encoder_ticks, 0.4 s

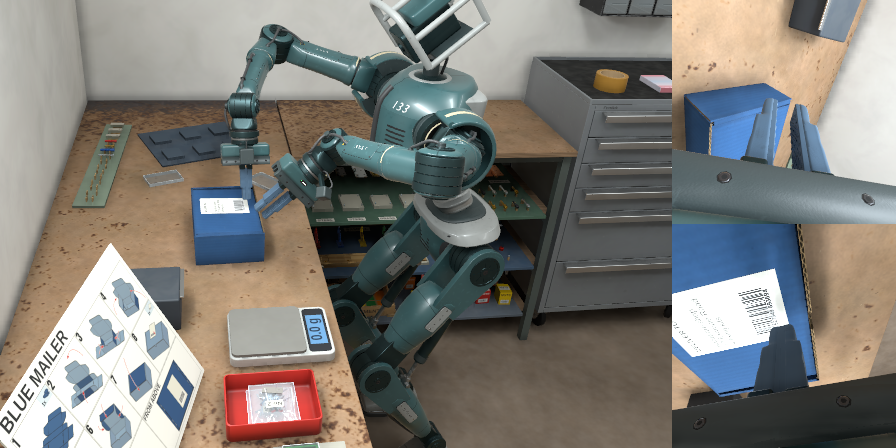R joints 108 23 -110 95 112 -60 -21, 466 -6 109, 2 30 -95, -100 7 0, 0. L joints 120 56 -118 136 51 -67 -3, 465 185 171, 74 -6 -67, 67 -5 74, 14. Torso joints 314. Base. Camera 749 1499 913, -28 -82 -50, -96 29 6
3278,2304,794,3126,3327,1369,1810,0,3418,2682,704,3599,2623,1289,2017,14,314,0,0,2048

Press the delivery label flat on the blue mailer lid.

3310,2360,813,3166,3344,1331,1800,40,3418,2681,704,3599,2623,1289,2018,54,314,0,0,2048
